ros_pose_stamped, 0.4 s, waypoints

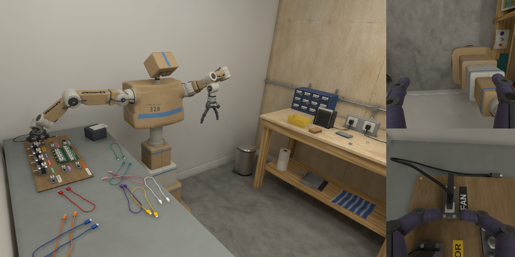R -225 -762 44, -68 -1 -74, -1 100 0, 26, tips 0 -22 130, 0 21 131. L 314 262 193, 0 0 -100, 0 -100 0, 126, tips 0 75 146, 0 -74 147. Base. Camera 1569 -869 814, -73 57 -38, 60 80 6
right_pose: {position: {x: -0.2249, y: -0.7619, z: 0.0442}, orientation: {x: 0.004, y: -0.932, z: 0.002, w: 0.363}}
right_gripper: {position: 0.0256}
right_thumb: {thumb_x: 0.0000, thumb_y: -0.0216, thumb_z: 0.1300}
right_index: {index_x: 0.0000, index_y: 0.0206, index_z: 0.1309}
left_pose: {position: {x: 0.3138, y: 0.2623, z: 0.1935}, orientation: {x: 1.000, y: 0.001, z: -0.001, w: 0.000}}
left_gripper: {position: 0.1261}
left_thumb: {thumb_x: 0.0000, thumb_y: 0.0746, thumb_z: 0.1460}
left_index: {index_x: 0.0000, index_y: -0.0740, index_z: 0.1466}
base: {forward: 0.0000, left: 0.0000, turn_left: 0.000}

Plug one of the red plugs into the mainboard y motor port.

right_pose: {position: {x: -0.2249, y: -0.7619, z: 0.0462}, orientation: {x: 0.006, y: -0.932, z: 0.000, w: 0.362}}
right_gripper: {position: 0.0264}
right_thumb: {thumb_x: 0.0000, thumb_y: -0.0222, thumb_z: 0.1295}
right_index: {index_x: 0.0000, index_y: 0.0207, index_z: 0.1310}
left_pose: {position: {x: 0.3135, y: 0.2626, z: 0.1934}, orientation: {x: 1.000, y: 0.001, z: 0.000, w: 0.001}}
base: {forward: 0.0004, left: -0.0008, turn_left: 0.001}
